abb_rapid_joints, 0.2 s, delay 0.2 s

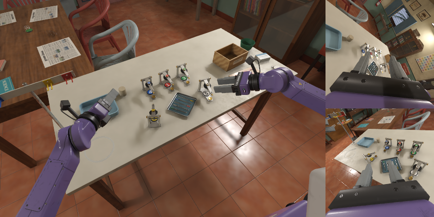R joints 132 76 65 110 104 45 -21, 582 -247 266, 68 58 -45, 63 -77 -4, 45. L joints 125 60 68 97 109 21 34, 666 191 317, 78 -59 -21, -30 -65 70, 56. Torso joints 616. Camera 166 177 786, 60 -23 -77, -41 -91 -4
T_ROB_R: MoveAbsJ [131.9,75.9,64.6,109.5,103.7,44.9,-21.2], vmax, fine, tool0;
T_ROB_R: g_MoveTo 45.1;
T_ROB_L: MoveAbsJ [124.5,59.8,67.6,97.4,108.7,20.9,34.2], vmax, fine, tool0;
T_ROB_L: g_MoveTo 56.0;
Set_torso [616.1];

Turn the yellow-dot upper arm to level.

T_ROB_R: MoveAbsJ [118.5,53.6,62.2,84.4,109.8,46.2,-31.1], vmax, fine, tool0;
T_ROB_R: g_MoveTo 31.1;
T_ROB_L: MoveAbsJ [86.5,48.4,96.9,80.2,135.5,22.2,9.2], vmax, fine, tool0;
T_ROB_L: g_MoveTo 45.0;
